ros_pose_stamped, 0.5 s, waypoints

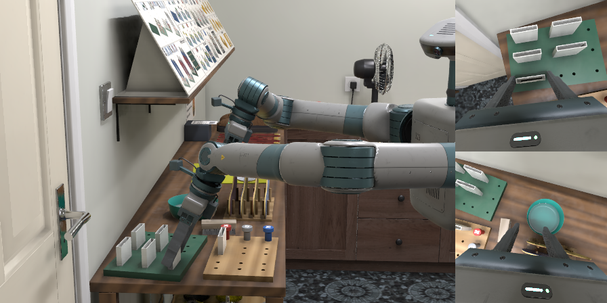R 634 -283 948, 42 -7 -91, -16 -99 0, 64. L 788 61 854, 39 -15 -91, -38 -93 -1, 86. Base. Camera 931 1588 1446, -17 -96 -22, -98 18 -1
right_pose: {position: {x: 0.6340, y: -0.2827, z: 0.9481}, orientation: {x: 0.973, y: -0.078, z: 0.215, w: 0.017}}
right_gripper: {position: 0.0643}
left_pose: {position: {x: 0.7878, y: 0.0609, z: 0.8538}, orientation: {x: 0.958, y: -0.188, z: 0.212, w: 0.039}}
left_gripper: {position: 0.0857}
base: {forward: 0.0000, left: 0.0000, turn_left: 0.000}

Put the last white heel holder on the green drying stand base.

right_pose: {position: {x: 0.6337, y: -0.2826, z: 0.9483}, orientation: {x: 0.973, y: -0.078, z: 0.215, w: 0.017}}
left_pose: {position: {x: 0.7818, y: 0.0583, z: 0.8954}, orientation: {x: 0.959, y: -0.184, z: 0.212, w: 0.038}}
